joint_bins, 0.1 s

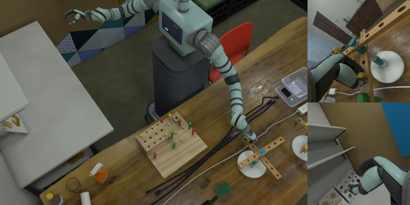R joints 24 44 0 120 134 99 -88, 524 -427 580, 97 -4 -22, -1 -99 15, 42, tips 13 12 104, 18 67 105, 3 67 105. L joints -23 27 49 92 29 -102 97, 40 712 199, -9 1 -100, 42 -90 -5, 14, tips 14 -24 104, 18 -50 105, 4 -52 105. Torso joints 427. Base. Camera 849 931 1809, -28 -41 -87, -80 60 -3

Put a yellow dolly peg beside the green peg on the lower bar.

128 128 128 128 128 128 128 134 128 128 128 128 128 128 128 128 128 128 128 128 128 128 128 128 55 128 129 128 128 128 128 128 127 128 128 128 128 128
